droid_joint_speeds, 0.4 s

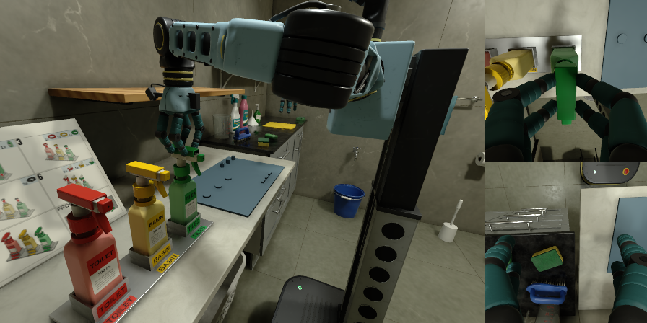R joints 154 90 -139 128 -81 102 129, 348 -347 255, 0 0 -100, 0 100 0, 112, tips 19 -66 131, 19 66 131, -19 66 131, -19 -66 131. L joints 65 87 -55 112 -87 98 -67, 402 407 230, 2 -3 -100, -1 -100 3, 17, tips 19 16 130, 19 -17 131, -19 -16 130, -19 17 130. Torso joints 773. Base. Camera 70 795 376, 39 -86 -34, -90 -43 4

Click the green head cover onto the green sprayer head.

[0.00, 0.00, 0.00, 0.00, 0.00, 0.00, 0.00, 0.00, 0.000, 0.000, 0.000, 0.000, 0.000, 0.000, 0.000, 0.000, 0.000, 0.000, 0.000, 0.000, -0.01, 0.00, 0.00, 0.01, -0.02, 0.00, 0.00, 0.98, 0.000, 0.000, 0.000, 0.000, 0.000, 0.000, 0.000, 0.000, 0.000, 0.000, 0.000, 0.000, 0.000, 0.000, 0.000, 0.000]
